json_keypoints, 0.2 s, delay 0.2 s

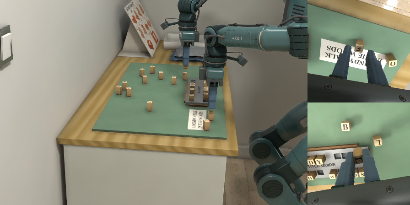R 495 -51 94, 0 1 -100, 13 -99 -1, 15. L 396 291 65, 0 0 -100, -5 100 0, 27. Base. Camera 434 1583 562, 10 -93 -36, -99 -12 2
{"right": {"points": [494.9, -53.1, 214.5, 492.5, -34.1, 94.7, 497.2, -68.7, 94.2]}, "left": {"points": [395.6, 291.5, 185.3, 394.9, 314.9, 65.2, 397.3, 268.0, 65.3]}, "base": [0.0, 0.0, 0.000]}

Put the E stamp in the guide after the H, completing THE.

{"right": {"points": [448.2, 12.6, 214.7, 435.5, 23.6, 94.9, 460.8, 5.6, 94.6]}, "left": {"points": [395.5, 291.7, 185.3, 394.7, 315.2, 65.3, 397.1, 268.4, 65.3]}}
